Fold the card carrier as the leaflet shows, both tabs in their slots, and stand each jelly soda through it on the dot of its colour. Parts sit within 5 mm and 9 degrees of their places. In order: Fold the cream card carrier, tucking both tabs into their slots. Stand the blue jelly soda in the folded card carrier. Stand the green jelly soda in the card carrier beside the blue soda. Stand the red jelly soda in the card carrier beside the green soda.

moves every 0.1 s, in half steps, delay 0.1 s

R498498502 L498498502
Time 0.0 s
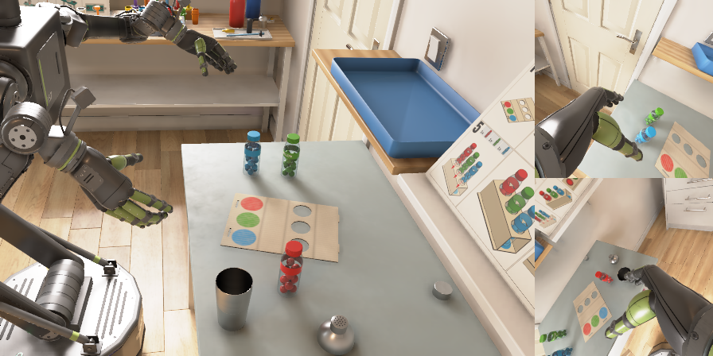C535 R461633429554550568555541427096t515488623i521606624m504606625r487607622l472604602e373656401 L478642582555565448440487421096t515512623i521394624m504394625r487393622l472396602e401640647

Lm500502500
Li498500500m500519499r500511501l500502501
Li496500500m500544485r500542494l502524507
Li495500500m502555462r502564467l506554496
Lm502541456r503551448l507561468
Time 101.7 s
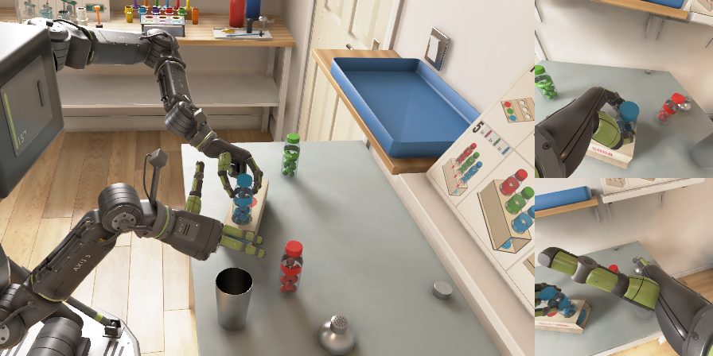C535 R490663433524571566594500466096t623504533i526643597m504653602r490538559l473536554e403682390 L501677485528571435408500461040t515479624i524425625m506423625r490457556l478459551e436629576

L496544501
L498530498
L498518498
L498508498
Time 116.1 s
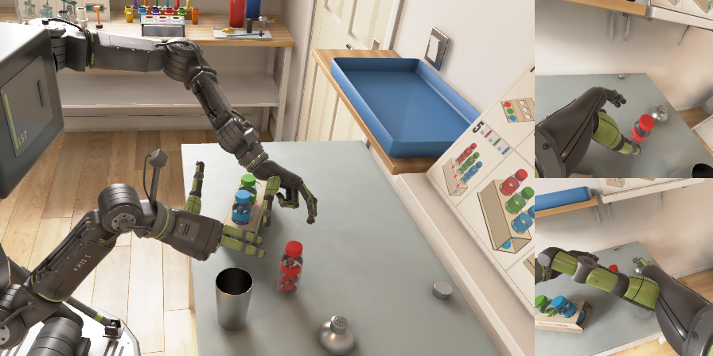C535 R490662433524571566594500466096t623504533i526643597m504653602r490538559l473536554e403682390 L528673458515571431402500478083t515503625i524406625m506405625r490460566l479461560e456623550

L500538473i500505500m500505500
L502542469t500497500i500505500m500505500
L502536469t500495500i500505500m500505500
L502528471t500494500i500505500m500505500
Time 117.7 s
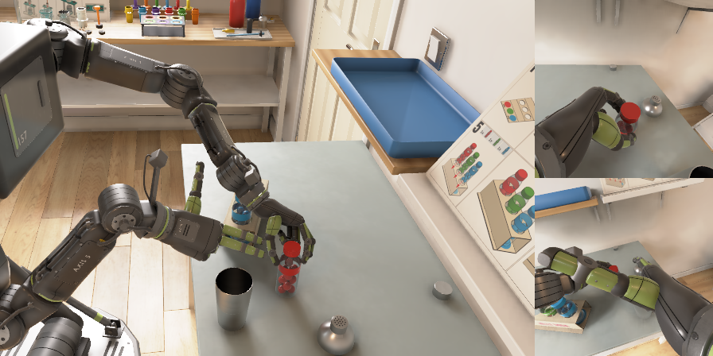C535 R490663433524571566594500466096t623504533i526643597m504653602r490538559l473536554e403682390 L530688444515571431402500478045t515484624i524426626m506421626r490460566l479461560e458634534

Lt502483497i499511498m500511498r500500497
Lt502481496i499512497m500509497l501500497
Lt502479495i499513497m500510497r500500497
Lt501479496r500500497l501499497
hold
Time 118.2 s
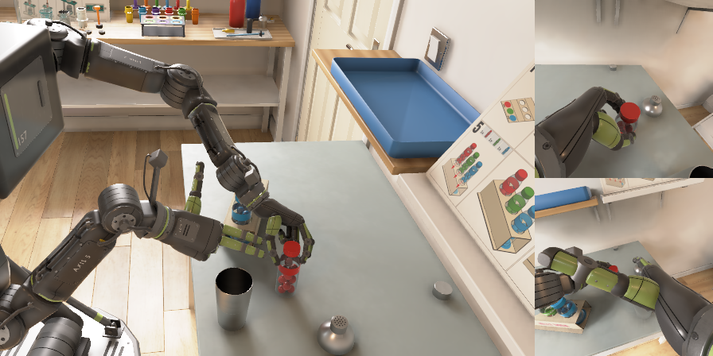C535 R490663433524571566594500466096t623504533i526643597m504653602r490538559l473536554e403682390 L530688444515571431402500478041t515482624i523428625m506426625r490460563l479461557e458634534

Lr500500497l500500498
Lt501482497i499510498m499508498l500500498
Lt501486498i499509499m499506499r500499497l500500498
Ll500499498
Lr500499498l500499498
L497498503r500499498
hold
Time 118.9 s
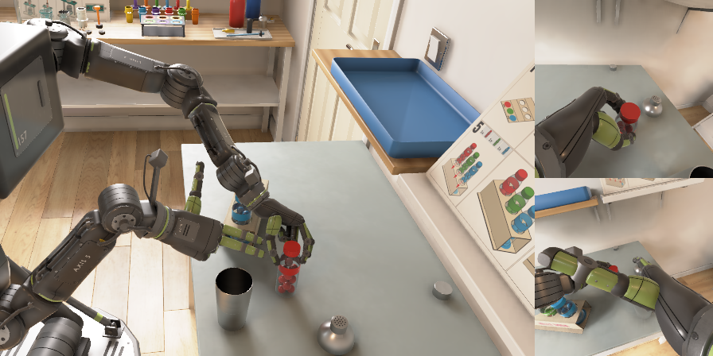C535 R490663433524571566594500466096t623504533i526643597m504653602r490538559l473536554e403682390 L530688444515571431402500478041t515483624i524428626m506426625r490459558l479459552e458634534

hold
Lr499498499l500499499
hold
L498496500
L498492500
L499480504
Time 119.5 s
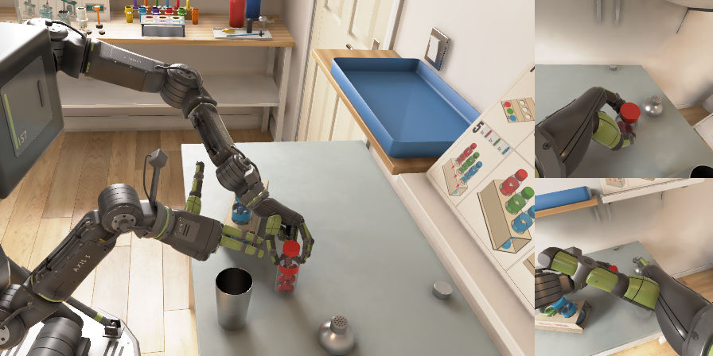C535 R490663433524571566594500466096t623504533i526643597m504653602r490538559l473536554e403682390 L530688445515571431402500478041t514483624i524428626m506426625r490457556l478458551e458634534

L496466511500498500500t502484497i499509498m500507498
L495456526500496500500t503482497i499510498m500508498
L491448543500494500500t502484497i499509498m500507498
L489450566500492498500t502482497i499510498m500508498e491468561
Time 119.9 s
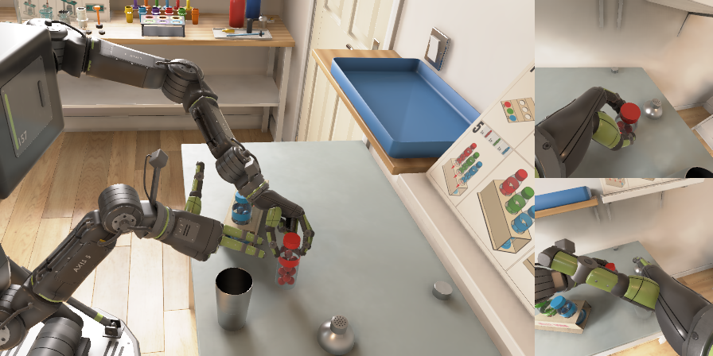C535 R490663433524571566594500466096t623504533i526643597m504653602r490538559l473536554e403682390 L529683447516571432403500477041t514483624i524428626m506426625r490457556l478458551e458631538

L487458584500492498500t502479496e482472571
L488464597500490500500i499511497m500509497e473476577
L489466601500490500500e468474578
L489468601500492500500e465472575
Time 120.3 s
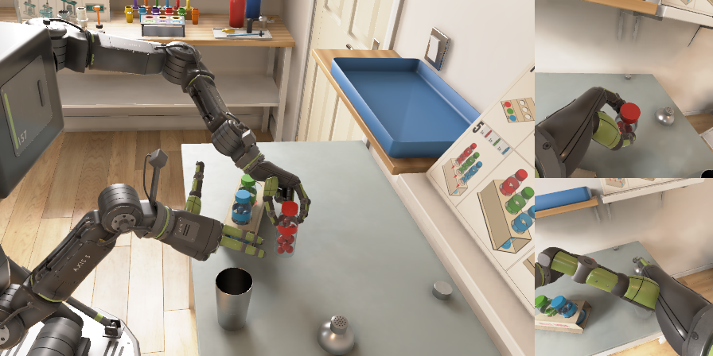C535 R490662433524571566594500466096t623504533i526643597m504653602r490538559l473536554e402682390 L527674464521571433405500470040t514482624i524428626m506426625r490457556l478458551e454625553

L488470599500492500500e458478572
L486470599500492500500e453478569
L487470601500492500500e451474566
L480474600500492500500t503479496e446476563
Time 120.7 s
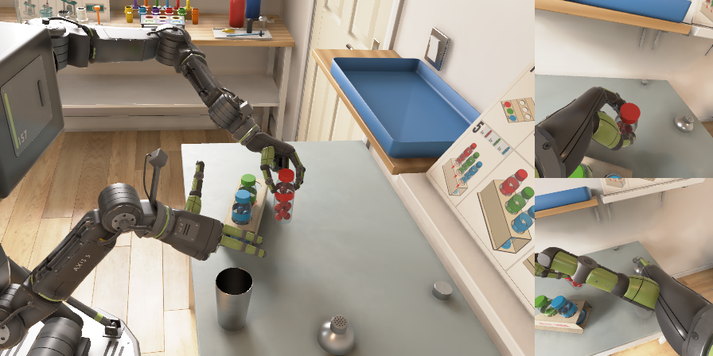C535 R490662433524571566594500466096t623504533i526643597m504653602r490538559l473536554e403682390 L526668484526571434407500464040t514483624i524429625m506426625r490457556l478458551e445620569

L474476598500492500500e441478560
L464484591500490500500
L452490584500490500500
L443500567500490500500
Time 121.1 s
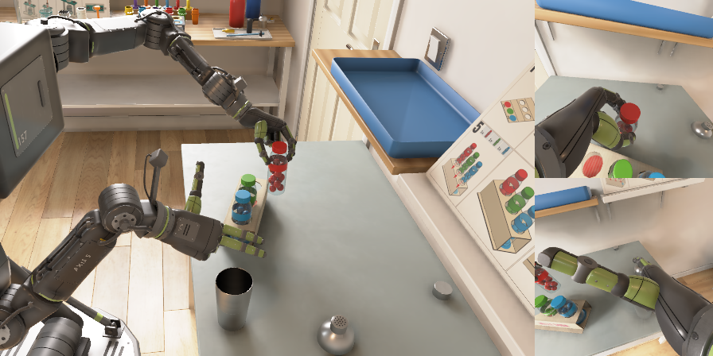C535 R490663433524571566594500466096t623504533i526643597m504653602r490538559l473536554e403682390 L520663508531571436410500457040t514483624i524429625m506426625r490457556l478458551e432616583

L439510550500490500500
L447520530500492502500
L460522513
L476520501500498500500
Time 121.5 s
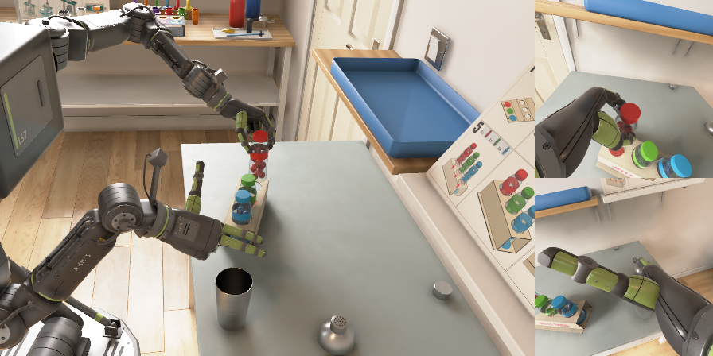C535 R490662433524571566594500466096t623504533i526643597m504653602r490538559l473536554e403682390 L509665520535571438413500451040t514483624i524429625m506426625r490457556l478458551e418616591

L487516499
L496508499
hold
hold
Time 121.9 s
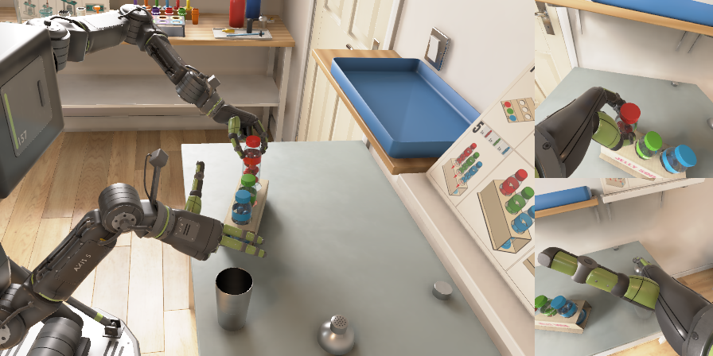C535 R490663433524571566594500466096t623504533i526643597m504653602r490538559l473536554e403682390 L505670520535571439413500450040t514483624i524429625m506426625r490457556l478458551e416618592

Lt504478495m500508498
hold
hold
hold
L497496497
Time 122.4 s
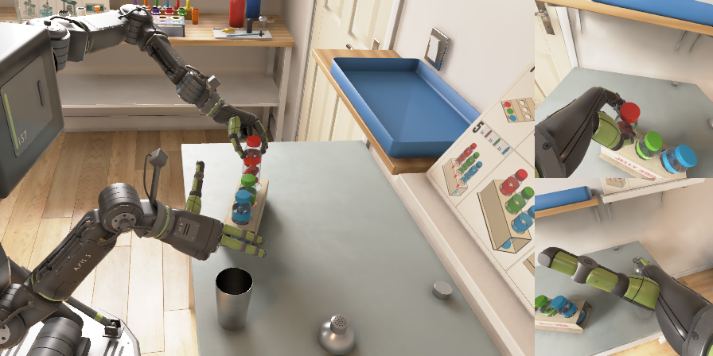C535 R490662433524571566594500466096t623504533i526643597m504653602r490538559l473536554e403682390 L505670520535571439413500450040t515482624i524428625m506426625r490457556l478458551e416618592

hold
hold
Lt502479496
hold
L500498498
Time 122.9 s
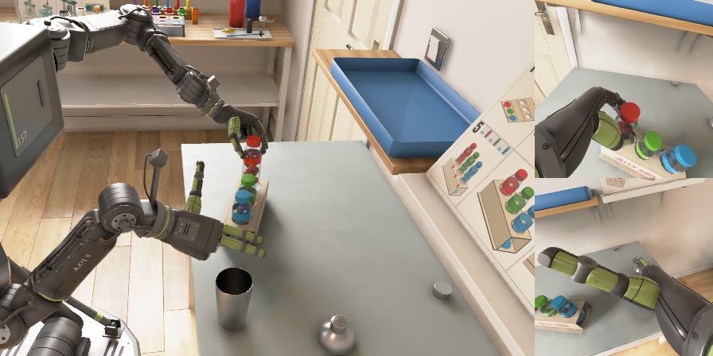C535 R490663433524571566594500466096t623504533i526643597m504653602r490538559l473536554e403682390 L505670520535571439413500450040t516482624i524428625m506426625r490457556l478458551e417618592

L502500498
L502502500
L502504500
L502506498
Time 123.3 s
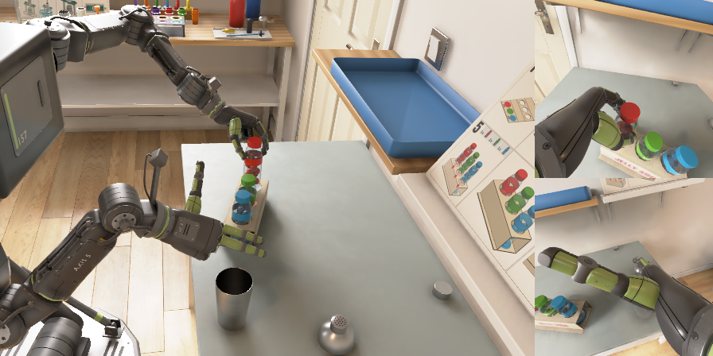C535 R490663433524571566594500466096t623504533i526643597m504653602r490538559l473536554e403682390 L506671520535571439413500450040t515482624i524428625m506426625r490457556l478458551e417618591

L500506498
L498506498
L498506498
L498504498
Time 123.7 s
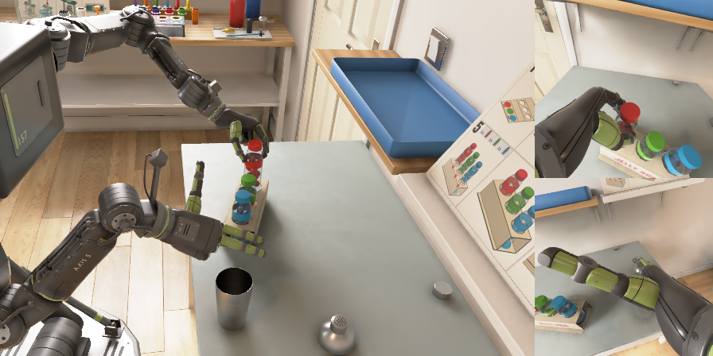C535 R490663433524571566594500466096t623504533i526643597m504653602r490538559l473536554e403682390 L506673520535571439413500450040t515482624i524428625m506426625r490457556l478458551e417619591

L498502498
hold
hold
hold
L498510498e505500497
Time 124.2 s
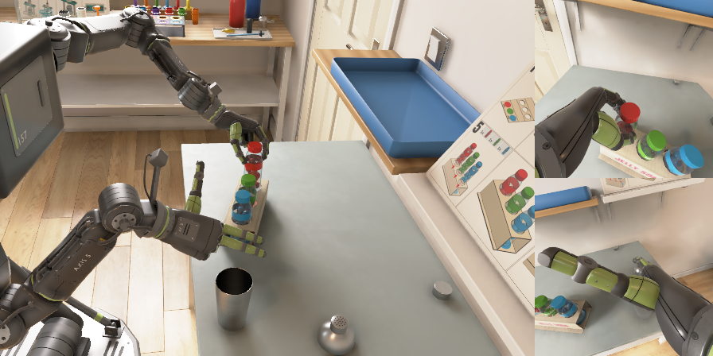C535 R490663433524571566594500466096t623504533i526643597m504653602r490538559l473536554e403682390 L506674520535571439413500450040t515482624i524428625m506426625r490457556l478458551e418620591

L498526498e505506497
L498540498t501479496e507514494
L496550499
L496544499
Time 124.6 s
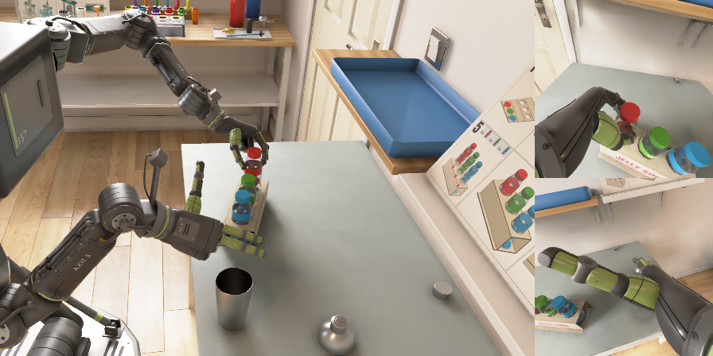C535 R490662433524571566594500466096t623504533i526643597m504653602r490538559l473536554e403682390 L506678520535571439413500450040t515482624i524428625m506426625r490457556l478458551e419621590

L498530498
L498516498
L498508498
L498504498
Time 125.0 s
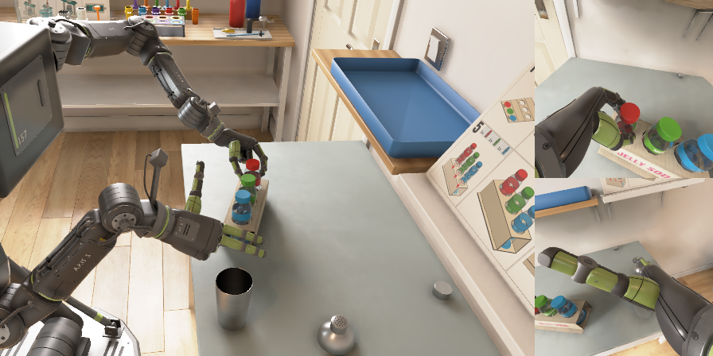C535 R490663433524571566594500466096t623504533i526643597m504653602r490538559l473536554e403682390 L506687520535571439413500450040t514482624i524428625m506426625r490457556l478458551e420625589

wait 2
L498500498t501484497i499509498m500507498
Lt500495499i500503499m500502499
L498496498t500501500i500499500m500499500
L496490499t500503500i500497500m500497500
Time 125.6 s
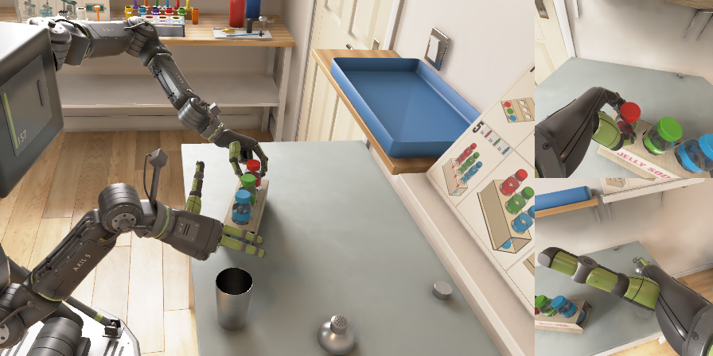C535 R490663433524571566594500466096t623504533i526643597m504653602r490538559l473536554e403682390 L506688520535571439413500450042t515483624i525427625m507425625r490457556l478458551e420625589

L495486503t500505500i500495500m500495500
L493482508t500515500i500481500m500483500r500502504l500502504
L487478517t500521500i499478500m500477500r500501504l500501503
L481474527t500517500m500482500r500502507l501502506
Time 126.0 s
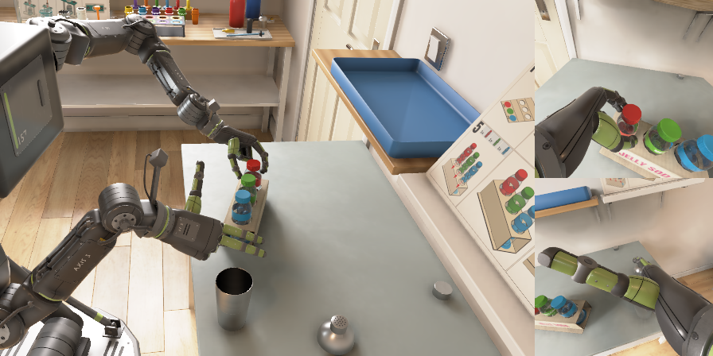C535 R490662433524571566594500466096t623504533i526643597m504653602r490538559l473536554e403682390 L505685522535571439413500450064t515493625i525414626m507414626r490458558l478459552e419624590

L475466538t500508499i499491499m500492499r500500504l501501502
L470456549r500500504l500500502
L463446559i500498500r500500502l500500502
L460440564r500500502
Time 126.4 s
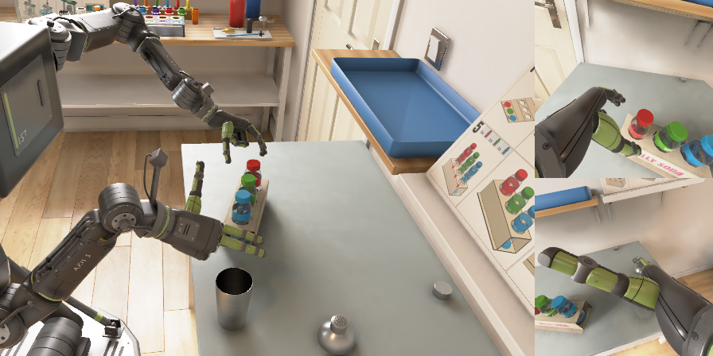C535 R490662433524571566594500466096t623504533i526643597m504653602r490538559l473536554e403682390 L501679530535571439414500450089t515505624i524401625m507401625r490459563l478460556e409619594

L462442561r500500502
L466448552l501500502
L477460538r500501501
L484474522r500501501
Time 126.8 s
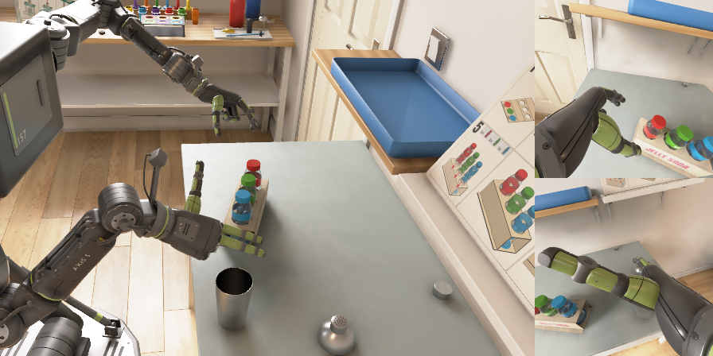C535 R490662433524571566594500466096t623504533i526643597m504653602r490538559l473536554e403682390 L492666544536571439414500450090t515505624i524401625m507401625r490459565l478461559e393611599

L492488510
hold
hold
hold
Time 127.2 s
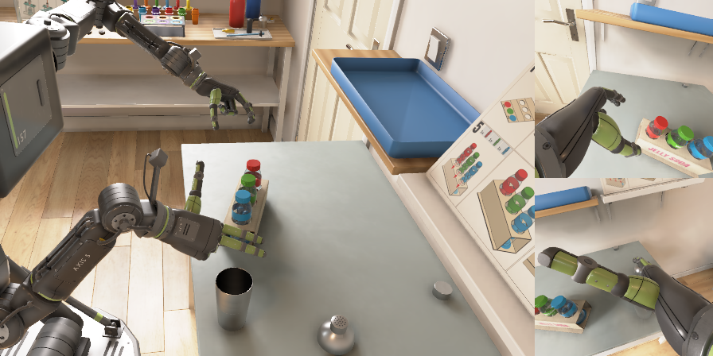C535 R490662433524571566594500466096t623504533i526643597m504653602r490538559l473536554e403682390 L491664546535571439413500450090t515505624i524401625m507401625r490460566l479461559e389610599

hold
hold
hold
hold
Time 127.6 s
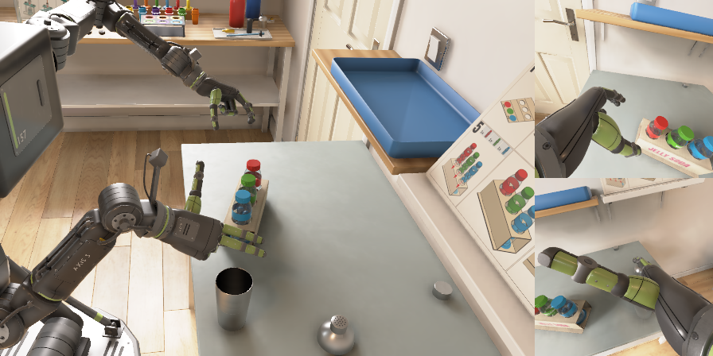C535 R490662433524571566594500466096t623504533i526643597m504653602r490538559l473536554e403682390 L491664546535571439413500450090t515505624i524401625m507401625r490460566l479461559e389610599

hold
hold
hold
hold
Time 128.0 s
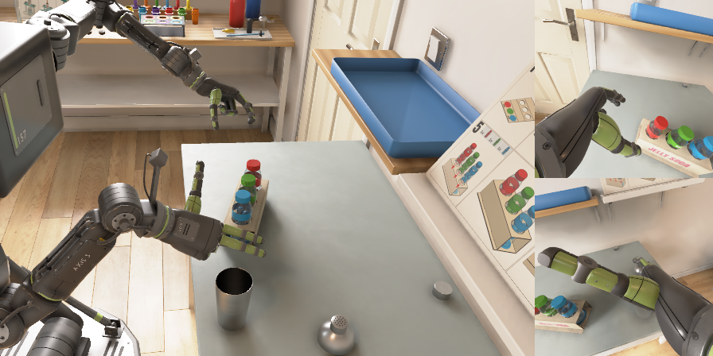C535 R490662433524571566594500466096t623504533i526643597m504653602r490538559l473536554e403682390 L491664546535571439413500450090t515505624i524401625m507401625r490460566l479461559e389610599

done
